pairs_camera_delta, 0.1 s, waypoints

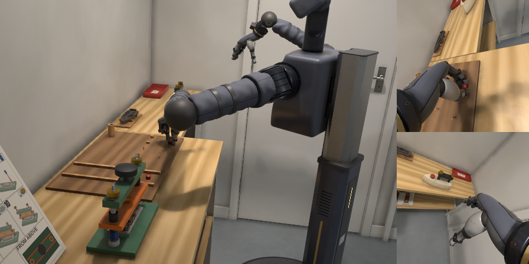R 219 -350 2044, -6 94 33, -77 -25 58, 96, tips 15 -12 123, 21 106 124, 4 106 125, -13 107 122, -28 104 102. L -102 35 1667, -6 94 33, 44 32 -84, 8, tips 15 -34 125, 24 -56 125, 6 -58 126, -10 -40 63, -21 -39 57. Base. Camera 621, 6 -94 -33

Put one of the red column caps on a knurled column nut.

R: position x=+0 y=+0 z=+0 rotation rx=+0.1 ry=+0.5 rz=+0.2 | L: position x=+0 y=-9 z=-3 rotation rx=+0.2 ry=-0.6 rz=-0.1 grip=-8 thumb thumb_x=+1 thumb_y=-5 thumb_z=-2 index index_x=-1 index_y=+3 index_z=-1 middle middle_x=+0 middle_y=+3 middle_z=-1 ring ring_x=+0 ring_y=+0 ring_z=-2 little little_x=+0 little_y=-1 little_z=-2 | base forward=+0 left=+0 turn_left=-0.1
